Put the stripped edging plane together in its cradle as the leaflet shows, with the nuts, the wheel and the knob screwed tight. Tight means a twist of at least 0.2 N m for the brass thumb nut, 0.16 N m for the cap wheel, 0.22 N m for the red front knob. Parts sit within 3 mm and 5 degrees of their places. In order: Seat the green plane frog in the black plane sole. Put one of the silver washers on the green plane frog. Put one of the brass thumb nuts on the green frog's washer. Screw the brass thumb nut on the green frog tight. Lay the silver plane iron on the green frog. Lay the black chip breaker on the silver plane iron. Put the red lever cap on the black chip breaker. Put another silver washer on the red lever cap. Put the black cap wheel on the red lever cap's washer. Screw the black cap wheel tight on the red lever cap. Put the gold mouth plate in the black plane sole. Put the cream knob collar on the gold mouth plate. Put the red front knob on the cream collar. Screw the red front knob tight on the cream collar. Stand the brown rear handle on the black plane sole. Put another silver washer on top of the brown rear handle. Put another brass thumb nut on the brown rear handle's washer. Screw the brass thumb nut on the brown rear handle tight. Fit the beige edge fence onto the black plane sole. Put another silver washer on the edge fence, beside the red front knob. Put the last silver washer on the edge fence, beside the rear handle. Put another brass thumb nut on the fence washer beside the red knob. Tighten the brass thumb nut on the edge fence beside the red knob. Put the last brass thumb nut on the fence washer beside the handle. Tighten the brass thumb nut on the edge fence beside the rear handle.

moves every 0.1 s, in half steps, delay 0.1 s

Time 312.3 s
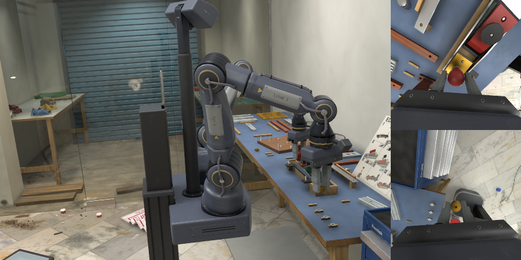C514 R581610495500600500410500456025e509524512 L613643666500600500433500426043e548539672

L497498500500384500500
L499500499500380500500
L499500499500384500500
L497500500499382499500
L499498501499384499500
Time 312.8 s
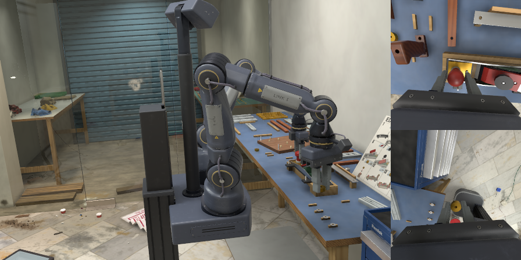C514 R581610495500600500410500456025e509524512 L613643666500600500540500408043e550537665

L497498500499384499500
L497498500500382500500
L497500500500382500500
L499500501500382500500
L499498501499384499500
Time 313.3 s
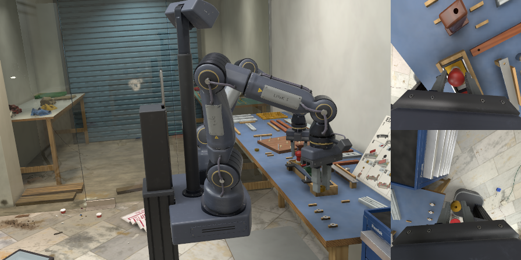C514 R581610495500600500410500456025e509524512 L613643666500600501597500477043e552536656

L499498499499390499492
L497498500500430500500
L497500500500480500500
L499498501500542500496
L499500501500586500500
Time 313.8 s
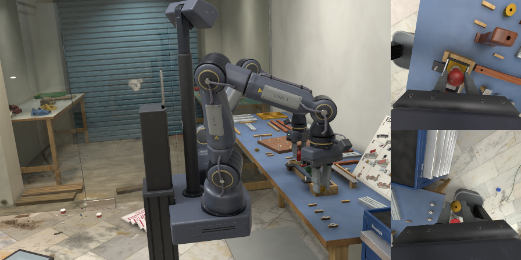C514 R581610495500600500410500456025e509524512 L613643666500600500594500534037e553535653

L499500501500610500495
L499498501500614500500
L499498501500614500500
L499498501500614500500
L499498501500612500500
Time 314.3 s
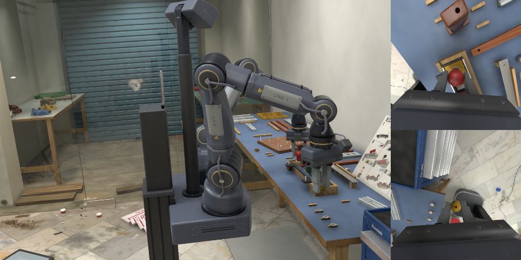C514 R581610495500600500410500456025e510524512 L613643666500600500582500443036e551536661

L499498501500612500500
L499498501501612499500
L499498501501610499500
L499498501503614500500
L499498501501614501500
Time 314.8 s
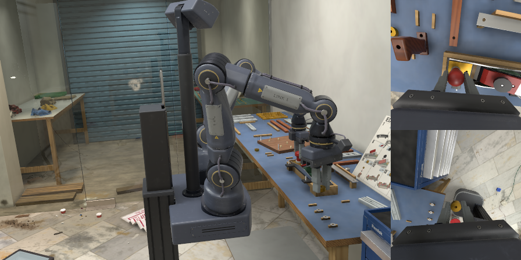C514 R581610495500600500410500456025e510524512 L613643666500600500487500401036e549538669

L499498501503614500500
L499498501501612499500
L499498501501614499500e493514532
L499498501501612499500
L499498501501610499500
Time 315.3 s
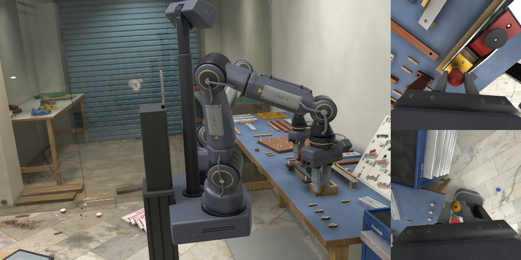C514 R581610495500600500410500456025e509524512 L613643666500600500414500449036e548541676

L499498501501612499500
L499498501501612499500
L499498501501614499500
L499500501500612500500
L499500501500606500500
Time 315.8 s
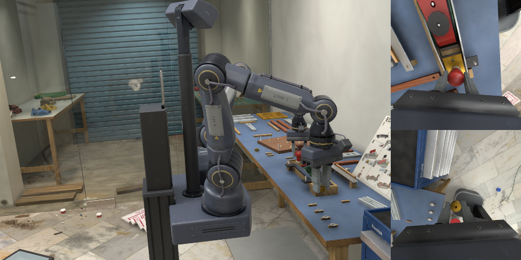C514 R581610495500600500410500456025e509524512 L613643666500600500410500543036e547545682

L499498501500570500500
hold
hold
hold
L499498501501500499514
L499498501501500499507
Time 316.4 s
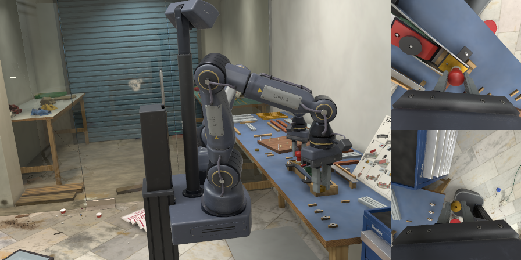C514 R581610495500600500410500456025e509524512 L613643666500600500435500576036e547546684

hold
L497500500500498500500
L497500497500476500500
L497500497500438500500
L499498499500410500500
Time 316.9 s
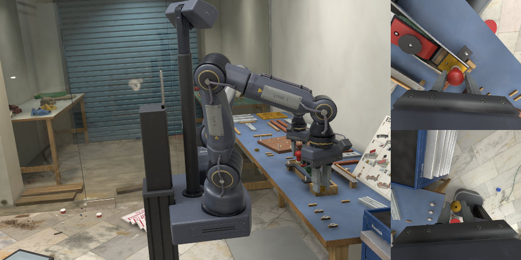C514 R581610495500600500410500456025e509524512 L613643666500600500427500569043e547545682

L497498500499396499500
L497498500499396499500
L497498500500396500500
L500498500500396500500
L500498500500396500500
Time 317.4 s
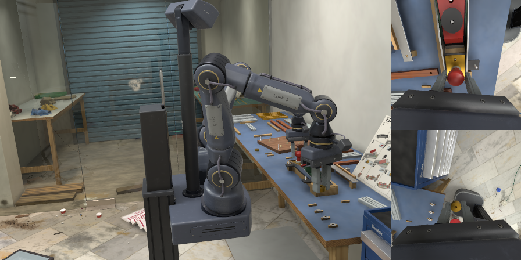C514 R581610495500600500410500456025e509524512 L613643666500600500401500486043e548542676

L497500500499418499492
hold
L497498500500502500500
L497498500500528500500
L499498501500540500492
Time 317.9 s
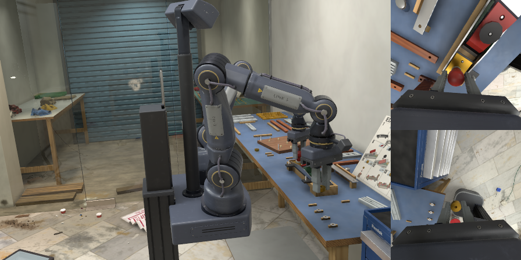C514 R581610495500600500410500456025e509524512 L613643666500600500415500448037e548541675

L499498501500546500500
L499498501500546500492
L499498501500546500500
L499498501500546500500
L499498501501546501500
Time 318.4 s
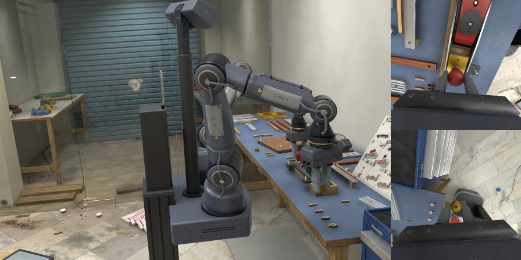C514 R581610495500600500410500456025e509524512 L613643666501600500401500485036e547542677

L499498501501540501500
L497498500500530500500
L497498500500520500500
L497498500500496500500
hold
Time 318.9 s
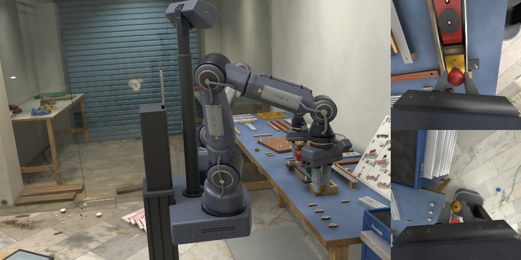C514 R581610495500600500410500456025e509524512 L613643666500600500400500509036e547543679

hold
L499498501500496500500
hold
L497498500500502500500
L497500500500516500500
L497500500500530500500
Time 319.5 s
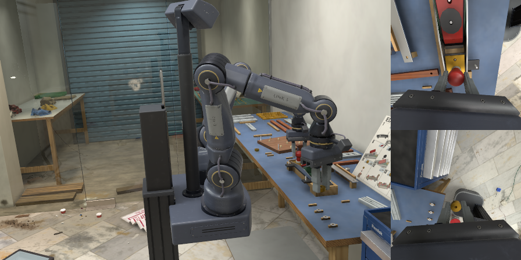C514 R581610495500600500410500456025e509524512 L613643666500600500400500507036e547543679

L497500500500538500500
L497500500500536500500
hold
L499500499500510500500
hold
